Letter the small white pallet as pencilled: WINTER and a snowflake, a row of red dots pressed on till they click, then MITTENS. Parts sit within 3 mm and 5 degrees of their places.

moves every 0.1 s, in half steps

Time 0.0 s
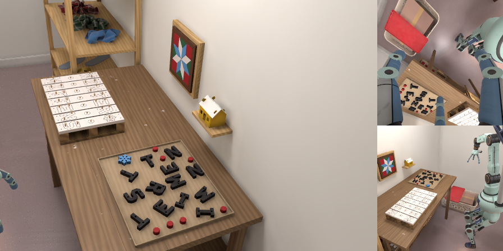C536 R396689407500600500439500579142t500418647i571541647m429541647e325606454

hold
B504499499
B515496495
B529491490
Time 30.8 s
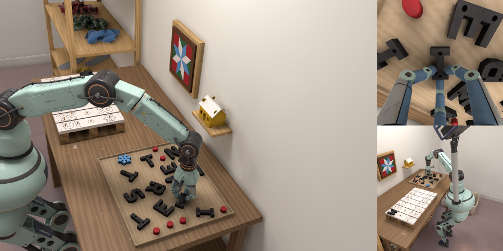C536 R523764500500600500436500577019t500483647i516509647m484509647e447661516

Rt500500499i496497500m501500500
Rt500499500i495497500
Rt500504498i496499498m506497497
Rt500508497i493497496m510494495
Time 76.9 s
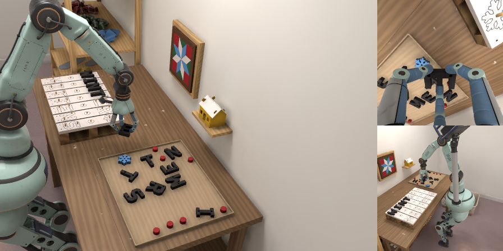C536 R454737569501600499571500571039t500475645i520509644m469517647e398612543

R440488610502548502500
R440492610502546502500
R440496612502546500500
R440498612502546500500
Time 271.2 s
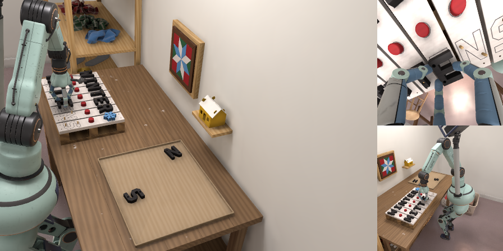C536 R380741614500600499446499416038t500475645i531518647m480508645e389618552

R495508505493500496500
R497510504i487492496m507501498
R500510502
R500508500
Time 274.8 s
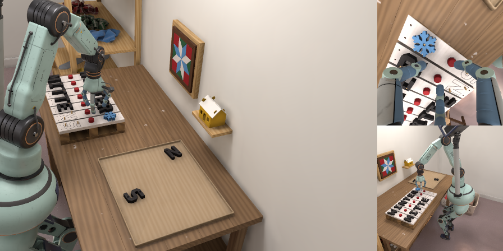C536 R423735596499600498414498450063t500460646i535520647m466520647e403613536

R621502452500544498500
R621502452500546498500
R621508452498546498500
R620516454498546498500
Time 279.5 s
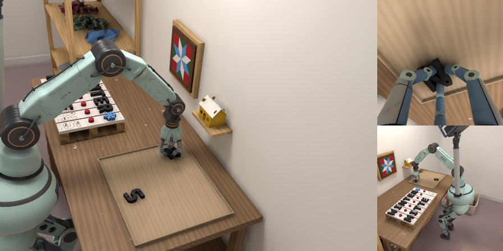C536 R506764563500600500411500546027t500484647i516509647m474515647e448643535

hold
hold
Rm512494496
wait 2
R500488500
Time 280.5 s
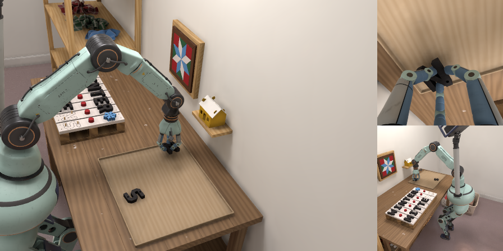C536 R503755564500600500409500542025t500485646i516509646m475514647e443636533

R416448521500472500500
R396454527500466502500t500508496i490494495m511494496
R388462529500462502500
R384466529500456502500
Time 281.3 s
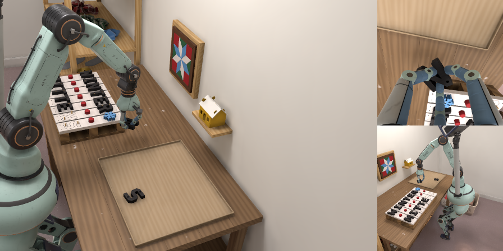C536 R457738576501600500402501482025t500486646i516509646m475514647e414614530

R377480531500448502500
R379488530500450502500
R379496532500452502500
R381500532500454502500
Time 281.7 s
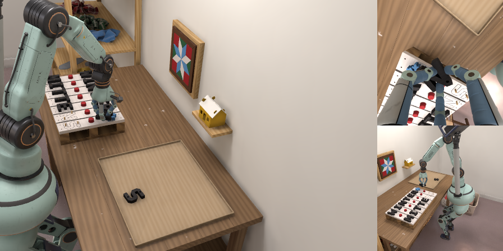C536 R429735583501600499416501446025t500486646i516509646m475514647e403610528

R381500532500456502500
R381504532499458504500
R386508529501464504500
R399516526502470502500
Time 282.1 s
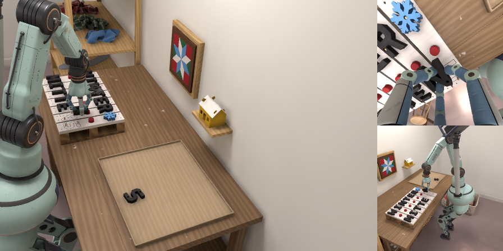C536 R403736589501600499436500423025t500486646i516509646m475514647e397609530

R420522522500478502500
R452524514500486502500
R478524508502492502500
R493514503
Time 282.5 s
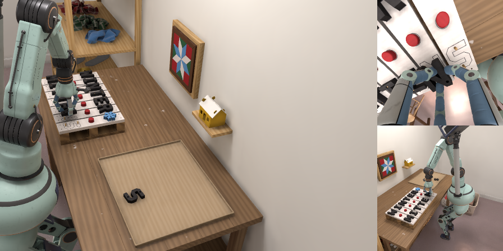C536 R391741592501600500446500416025t500486646i516509646m475514647e394611536

hold
R500500500
hold
hold
R502504502502502502500
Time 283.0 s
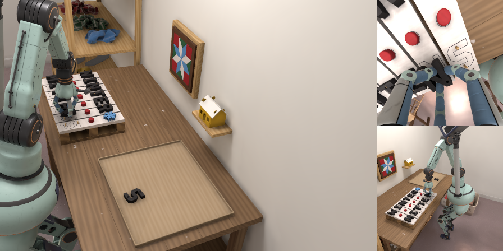C536 R391741593500600500446500416025t500486646i516509646m475514647e394611537

R502508502501502504500
R502510502501502504500
R500508502
R500510500
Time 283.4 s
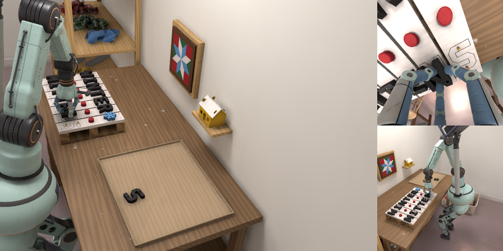C536 R391743593497600501445499416025t500486646i516509646m475514647e395612538

R500510498
R500510500
R500510500
R500508500
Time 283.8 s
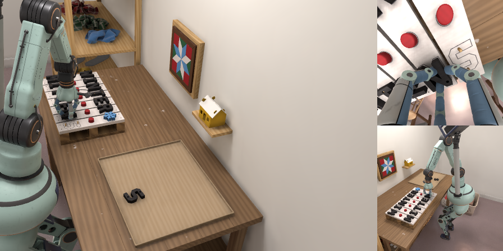C536 R391745593497600501445499416024t500486646i516509646m475514646e395613540

R500508500
hold
R500502500
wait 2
R500500498t500504498i495497497m506497498
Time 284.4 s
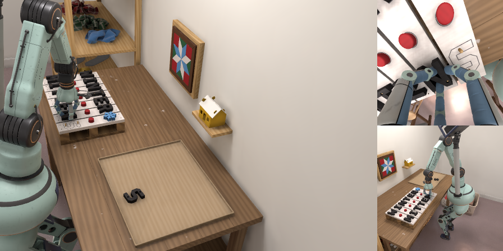C536 R391746593497600501445499416025t500486646i516509646m475514647e395613541

R501500496500502500500t500501500i499500500m501500500
R501500496500504500500t500498500i502501500m498501500
R501502494498506500500t500496500i504502500m496502500
R502502492498506500500t500485500i510506500m490506500
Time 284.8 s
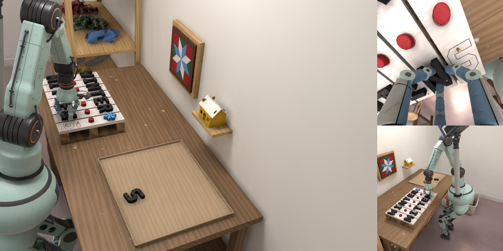C536 R391746592498600501443499418030t500482646i519510646m474515646e395613540

R502500492500504500500t500472499i518511500m479513499
R501488496t500472498m477513499
R502474498500502500500t500482498m488507499
R505462495500506500500t500498500m501499500
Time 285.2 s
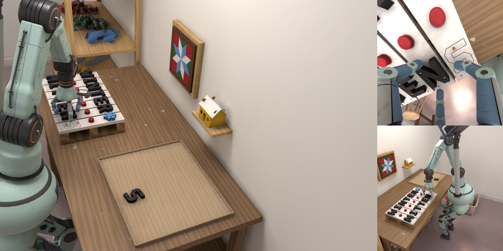C536 R392743591498600501441499419078t500453645i535520646m453527646e395612537

R513454484500510500500t500505501m509495500
R533460460500516500500m510494501
R554472436498522500500t500503501
R570486419498530500500
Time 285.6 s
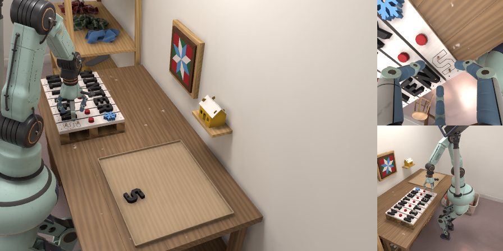C536 R401735581498600501430499429067t500458646i536520646m463521647e395607524

R576498412498538500500
R579504406498544498500
R579510406498544498500
R579514408498546498500
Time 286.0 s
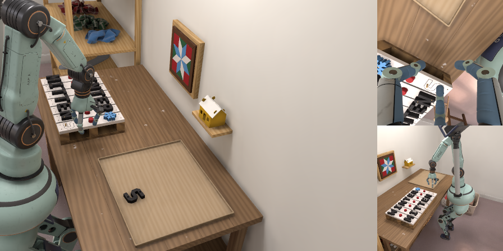C536 R418736560498600502411499455066t500459647i536520646m464520647e394605512

R581518407496550497500
R581520409496550497500
R581522409498550498500
R581524409498550498500
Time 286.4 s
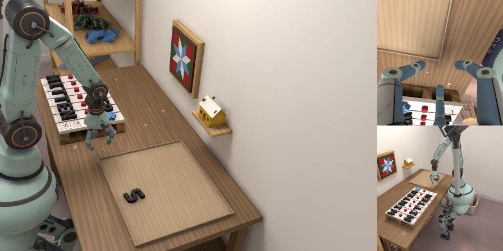C536 R436740540499600502400499492066t500459647i536520646m464520647e396605511

R581524409496552499500
R581522407496550499500
R581524405496550497500
R581524407496548497500
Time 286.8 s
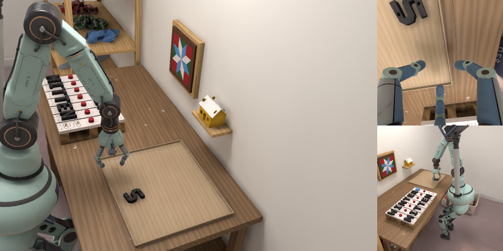C536 R453745519499600502405499530066t500459647i536520646m464520647e407607512

R583524407496546499500
R581526409496540499500
R578528410496536497500
R567530422498530498500
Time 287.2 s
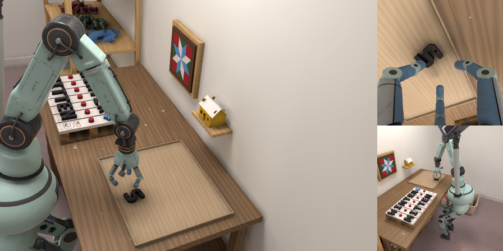C536 R470751500500600501417499556066t500459647i536520646m464520647e422613507

R554532440498524500500
R535528462498516500500
R516522481498508500500
R506514493
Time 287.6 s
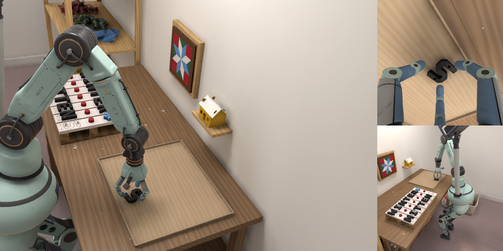C536 R476756492499600500423499564066t500459647i536520646m464520647e432619503

hold
hold
R500500500
Rt500506500i497498500m494504500
Rt500503502
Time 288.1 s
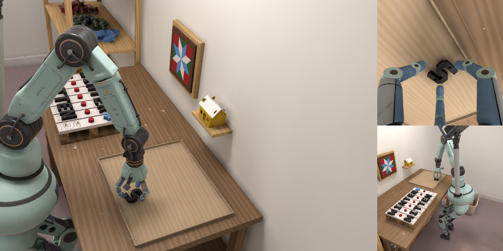C536 R476757492500600500423500564066t500462647i534520646m462522647e432619503

Rt500503501m494504500
Rt500504501m494504500
Rt500506500m494503500
Rt500506500m494503500
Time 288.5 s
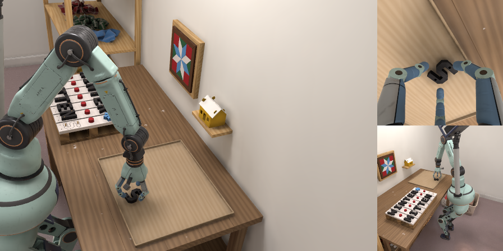C536 R476757492500600500423500564066t500467648i533519646m455526647e432619503

Rt500506500m494503500
Rt500506499m494504499
Rt500506499m494504499
Rt500506499m494503499
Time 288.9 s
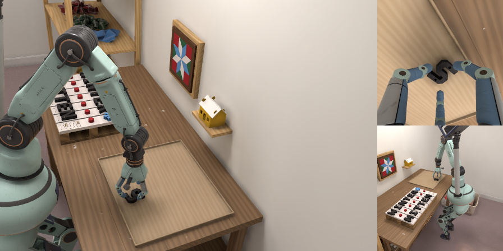C536 R476757492500600500423500564067t500474647i533519646m448530646e432619503

Rt500506499m496502500
hold
Rt500502500m498501500
R500502500m498501500
R500512498
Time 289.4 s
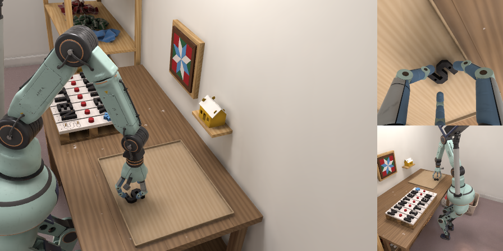C536 R476757492500600500423500564066t500479647i533519646m444532646e432619503

R500522498m498501500
R500526500500500498500
R498526500
R498520500
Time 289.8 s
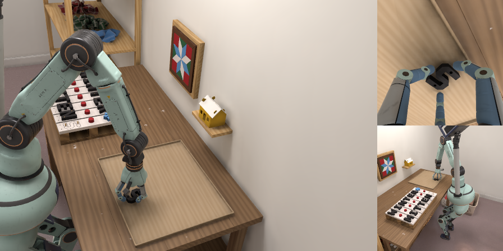C536 R476762492500600500423500564067t500479647i533519646m443533646e436622502

R500512500
R500506500
hold
hold
R502500500t500505500i496498500m505497500
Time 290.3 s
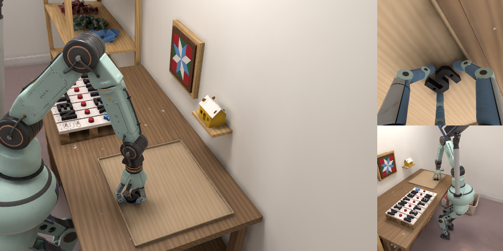C536 R476764492500600500423500564068t500479647i533519646m442533646e437623502

hold
R500500500t500505500i496498500m505497500
Rt500505500i496498500m505497500
Rt500505500i496498500m505497500
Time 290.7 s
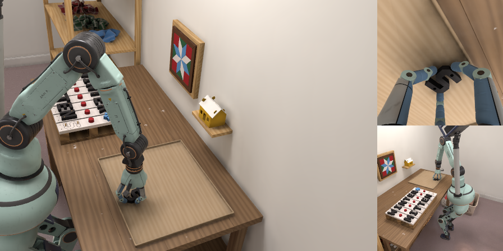C536 R476764492500600500423500564056t500485647i528516646m448530646e437623502

Rt500505500i496498500m505497500
Rt500502499i498499500m503498501
Rt500505497i494496498m508495501
Rt500508495i490494496m513493500
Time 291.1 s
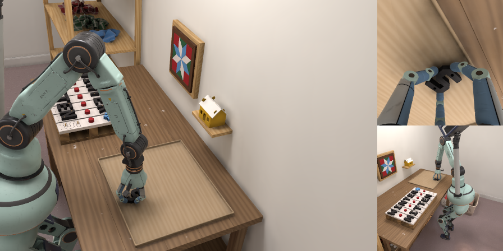C536 R476764492501600500423500564053t500487647i527516647m449529647e437623502

Ri489493496m514492500
hold
hold
R500490500i490495497
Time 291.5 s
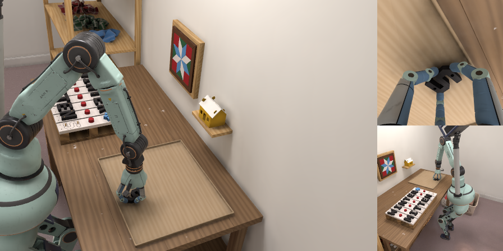C536 R476764492500600500423500564051t500488646i527515646m450529647e437623502

R500474502
R494456507
R486442518
R469444542500502502500
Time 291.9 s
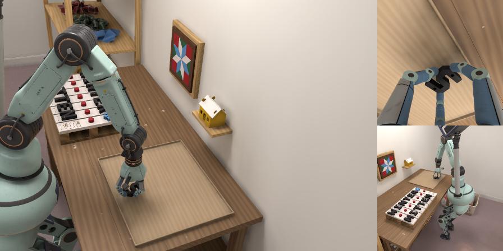C536 R475755494501600500423501564051t500488646i527515646m450529647e430618504

R449454569500504502500
R437464587500504500500
R429472593500504500500
R425478593502504502500
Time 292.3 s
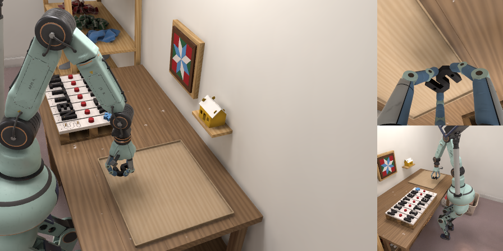C536 R462746512501600499425501567051t500488646i527515646m450529647e414610510

R425480593502504502500
R421480594502504502500
R419482591502506502500
R418482589502506502500
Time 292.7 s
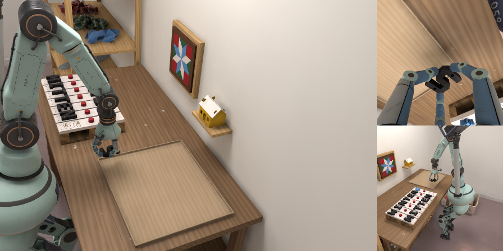C536 R445742532501600499428501569051t500488646i527515646m450529647e401606512

R416482589502504502500
R412480588502504500500
R409482585502506502500
R409484585502506502500t500506497i489495496
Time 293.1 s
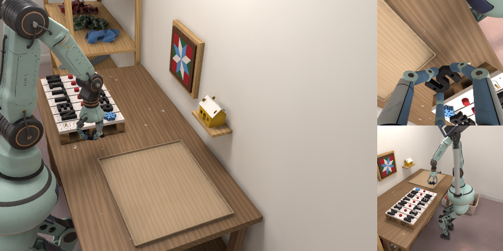C536 R426737551501600499431502572051t500488646i527515646m450529647e394604510

R411486583502504502500
R409490581504504503500
R408498577
R422512561502502502500
